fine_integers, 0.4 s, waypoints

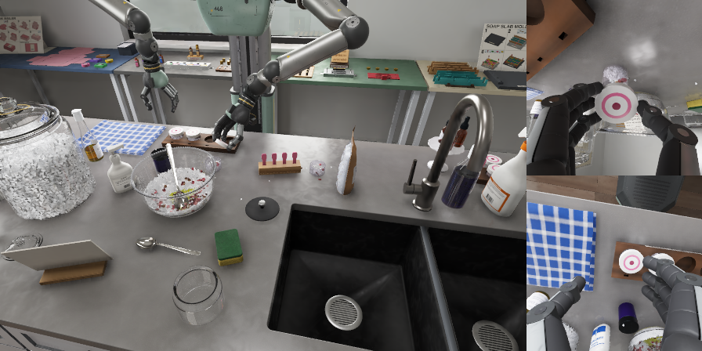R 397 -242 1058, 0 0 -100, -22 98 0, 78, tips 0 -50 145, 23 46 147, 0 46 147, -23 47 147. L 531 56 1004, 52 -43 -74, 63 77 0, 54, tips 0 39 144, 23 -24 146, 0 -32 146, -23 -23 146. Base. Camera 1437 415 1597, -77 -18 -62, -21 98 -3
39741,-24157,105751,-3506,31193,9,7823,0,-4951,14466,2303,4633,14687,0,4642,14663,-2303,4654,14690,53052,5627,100371,8172,22863,-3196,5384,0,3905,14444,2303,-2363,14646,0,-3248,14635,-2303,-2295,14644,0,0,0

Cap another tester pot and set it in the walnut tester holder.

39851,-24281,105677,-3507,31194,26,7842,0,-4906,14467,2303,4603,14678,0,4678,14663,-2303,4616,14668,55698,3623,100600,8285,25838,-2010,3931,0,632,13553,2303,-481,14047,0,-1469,14234,-2303,-541,14106,1,6,5
